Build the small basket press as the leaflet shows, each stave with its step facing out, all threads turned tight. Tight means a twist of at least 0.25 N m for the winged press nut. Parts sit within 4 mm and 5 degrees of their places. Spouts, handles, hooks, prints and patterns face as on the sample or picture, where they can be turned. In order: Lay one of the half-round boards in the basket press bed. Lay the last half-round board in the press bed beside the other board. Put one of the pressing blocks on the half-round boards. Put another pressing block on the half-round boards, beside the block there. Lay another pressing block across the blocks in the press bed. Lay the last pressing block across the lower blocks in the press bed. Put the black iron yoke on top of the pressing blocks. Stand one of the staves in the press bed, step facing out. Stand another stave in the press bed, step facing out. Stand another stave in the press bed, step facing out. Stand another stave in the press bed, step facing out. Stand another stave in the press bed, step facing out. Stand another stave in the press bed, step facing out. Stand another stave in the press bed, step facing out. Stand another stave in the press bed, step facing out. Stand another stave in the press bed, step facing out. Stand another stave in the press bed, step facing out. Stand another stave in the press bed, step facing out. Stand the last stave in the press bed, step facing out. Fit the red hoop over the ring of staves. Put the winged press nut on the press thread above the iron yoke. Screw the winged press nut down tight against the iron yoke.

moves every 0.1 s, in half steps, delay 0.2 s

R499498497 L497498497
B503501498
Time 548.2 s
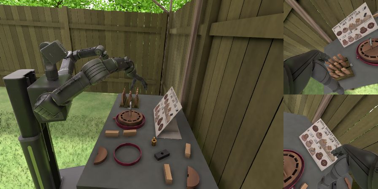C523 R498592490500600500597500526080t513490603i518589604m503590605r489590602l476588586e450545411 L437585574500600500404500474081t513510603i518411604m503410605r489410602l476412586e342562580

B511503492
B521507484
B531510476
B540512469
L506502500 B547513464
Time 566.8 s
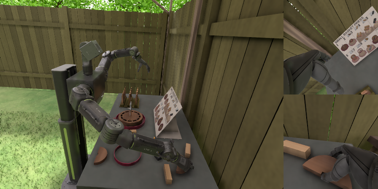C523 R570674406520587545591500459050t512508605i520570606m505571605r492533552l482533547e469610393 L508585586500600500400500503081t513510603i518411604m503410605r489410602l476412586e419562619

R462396556502494501500
R453402574502492501500
R447408584500490500500r500501498l500501498
R445412590500490500500
R443414589500490500500
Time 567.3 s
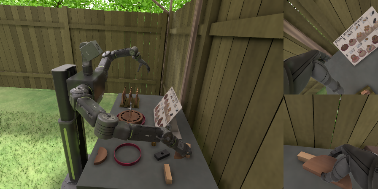C523 R565653415520587546592500462050t512508604i520570606m505570605r492533550l482534545e464597385 L507585586500600500400500503081t513510603i518411604m503410605r489410602l476412586e419562619

R443414589502490501500e487466490
R444416592502490501500r499501499e494462498
R442422595502490501500
R438434600502488501500
R434454607500488500500
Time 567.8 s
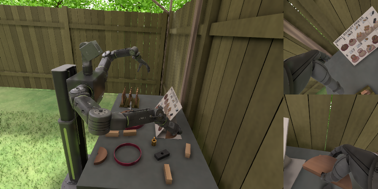C523 R553635434517587547595499468050t512508604i520570606m505570605r492534548l482535543e459589381 L507585586500600500400500503081t513510603i518411604m503410605r489410602l476412586e419562619

R432470611500488500500
R431484614500488500500
R431492614501486503500e534488529
R431496614501486503500e541486538
R431496614502488501500e545488544
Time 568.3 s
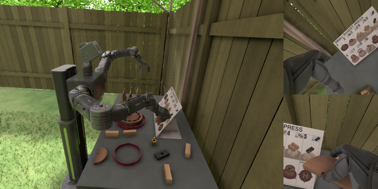C523 R539625458513587548597499476050t512508604i520570606m505570605r491535547l482535543e462585384 L507585586500600500400500503081t513510603i518411604m503410605r489410602l476412586e419562619

R429498614500488500500e549494550
R429498612500488500500e552492559
R431496613502488501500e553492566
R431496613502488501500e554490580
R431496614502488501500e554492586
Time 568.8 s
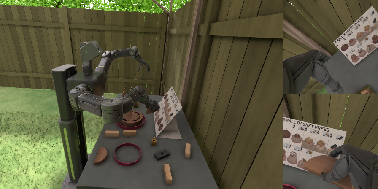C523 R523625484508587549599499485050t512508604i520570606m505570605r491535547l482535543e472582394 L507585586500600500400500503081t513510603i518411604m503410605r489410602l476412586e419562619

R429498612500488500500e551492594
R431508608500488500500e546492596
R436522600502490501500e537486601
R453552574502492501500e529506578
R469580546e522532558
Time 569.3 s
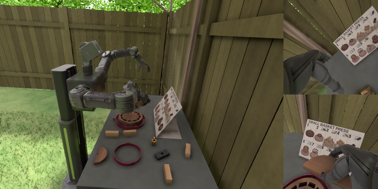C523 R508625509504587550600500493050t512508604i520570606m505570605r491535547l482535543e483580413 L507585586500600500400500503081t513510603i518411604m503410605r489410602l476412586e419562619

R484598519e516558530
R493604506e512566520
R498600499e506568511 Le500498500
R496592499500498500500e503564510
R496570499e500552504
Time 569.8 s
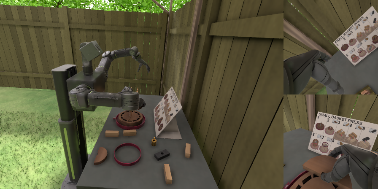C523 R502642520502586550600500497050t513508604i520570606m505570605r491535547l482535543e488587426 L507585586500600500400500503081t513510603i518411604m503410605r489410602l476412586e419562619

R497546497e499532502
R499522497
hold
hold
hold
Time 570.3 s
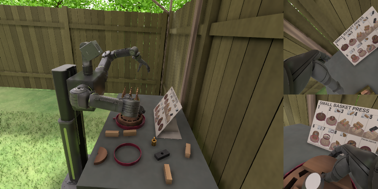C523 R502657520501586550600500498050t512508604i520570606m505570605r491535547l482535543e489597427 L507585586500600500400500503081t513510603i518411604m503410605r489410602l476412586e419561619

hold
hold
R499498497
R500498496
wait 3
R494508500
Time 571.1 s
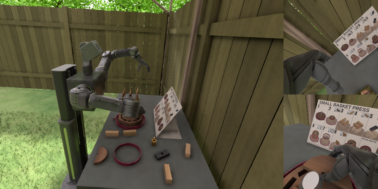C523 R502657520501586550600500498050t512508604i520570606m505570605r491535547l482535543e488597427 L507585586500600500400500503081t513510603i518411604m503410605r489410602l476412586e419561619

R489520500500502500500
R487528499t502510500m499496500r500501499
R487528499499502502500
R492522499
R496516499
hold
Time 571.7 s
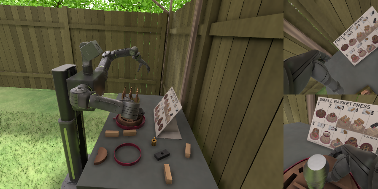C523 R500661520501587550600501497050t513508605i520570606m505571606r491536547l482535543e488601428 L507585586500600500400500503081t513510603i518411604m503410605r489410602l476412586e419561619

R499502497
hold
hold
R498500499501500503500t500505500i500498500m500498500
R498500499500500506500t499500500i500500501m499500500e502492501
R499498497501500509500t500499500i500501500m500501500e501490503
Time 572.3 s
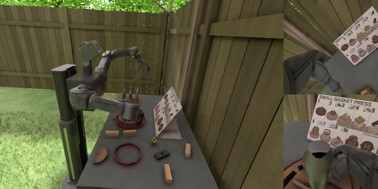C523 R500663520501587550600501496050t514508605i520570606m505570606r491536547l482535543e488602428 L507585586500600500400500503081t513510603i518411604m503410605r489410602l476412586e419561619

R501498498500500511500t500498500i500502500m500502500
R501496498500500511500t501498500i500503499m500503500
R501496498500500511500t501498500i500503500m500504500
R501496498501500513500t500497500i500504500m499506501
R503494499501500518500m499506501
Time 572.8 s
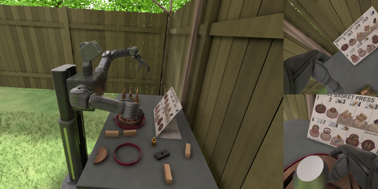C523 R500663520495587550600508496055t514505605i520573606m505572605r491536547l482535543e488601428 L507585586500600500400500503081t513510603i518411604m503410605r489410602l476412586e419561619

R503492499501500524500m499506501
R503492497501500530500t499502500i500499500m500502500r500498509l500498507
R505492498501500535500t499503500i499500500m500498500r500498508e500476494
R507492499502500538500t499507500i500498500m500495499r500499505l501499504e501478498
R505492498503500536500t500508500i500497500m499494500r500501498l501501498e501480503
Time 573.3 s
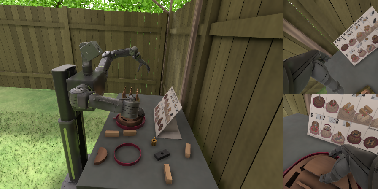C523 R500661520481584550597524496059t513503605i520576606m506575605r492534551l482534546e488598426 L507585586500600500400500503081t513510603i518411604m503410605r489410602l476412586e419561619

R503494499503500531500t500505500r500500498l501500498e501490503
R496494499502500522500t500506500i500496500m500495500r500500498l500500498
R492496499i500496500m500495500r500500498l500500498
R488498497500500504500t500506499i500496499m500495499
R486500499t500506499i500495499m500494499r500500498
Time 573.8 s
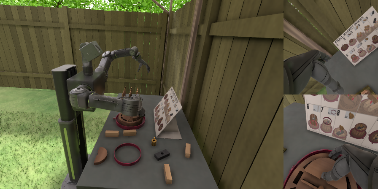C523 R501660520462577551589546497046t513512605i520572606m505569605r492534552l482533547e488594426 L507585586500600500400500503081t513510603i518411604m503410605r489410602l476412586e419562619

R484500498t500507499i500494499m500494499r500501498l500501498
R481498499t500497500i500498500m500501501r500500504l500499503
R482498497
R484498498m500504501r500499504
R486498499m500502500r500500502
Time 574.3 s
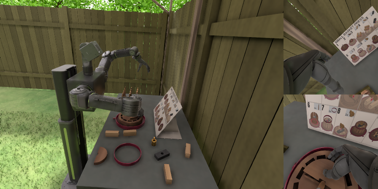C523 R498660520461577551588547497035t513517604i520565605m505564605r492534551l482533546e488595425 L507585586500600500400500503081t513510603i518411604m503410605r489410602l476412586e419562619

R489498500m500501500r500500502l501500501
Rl501500501
Rm500499500l500500501
Rm500498500l500500501
Rl500500501
Rm500497500
R496498499t500496500i500503500m500500499
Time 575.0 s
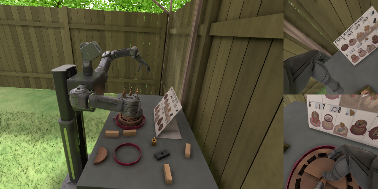C523 R496660520461577551588547497041t513513604i520566605m505569605r492534555l482533550e488595425 L507585586500600500400500503081t513510603i518411604m503410605r489410602l476412586e419562619

R501490498499500502500i500504500m500501500
R505480498t500496500
R510468497m500501500
R510454497
R508436497e498460495
R503416497e496448494
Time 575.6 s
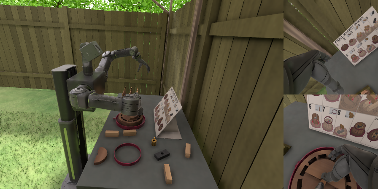C523 R497656520460576551588548497048t513509604i520570605m505570605r492534555l482533550e488593425 L507585586500600500400500503081t513510603i518411604m503410605r489410602l476412586e419562619

R501398498e494442493
R498388499e491440490
R498394499e491444496
R498408499e491452496
R498432499e493466497
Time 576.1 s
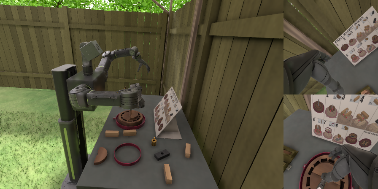C523 R498636520461577551588548496048t513509604i520570605m505571605r492534555l482533550e487582423 L507585586500600500400500503081t513510603i518411604m503410605r489410602l476412586e419561619

R499456497e494478498
R497478497
R499490497
hold
hold
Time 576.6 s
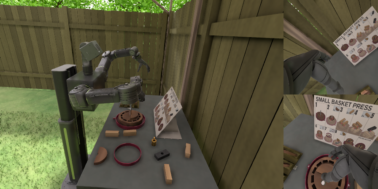C523 R498624520460577551588548496048t513509604i520570605m505571605r492534555l482533550e485574423 L507585586500600500400500503081t513510603i518411604m503410605r489410602l476412586e419561619

hold
R496500499
B499499500
B493493500
B482483501
B472473502
B467468502
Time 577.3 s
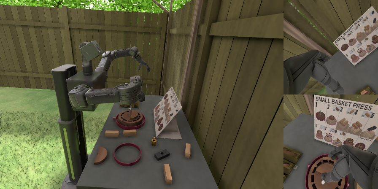C523 R497624519460576551588548496048t513509604i520570605m505571605r492534555l482533550e484574422 L507586586500600500400500503081t513510603i518411604m503410605r489410602l476412586e417561618

B468469502
B475476501
B487488500
hold
hold
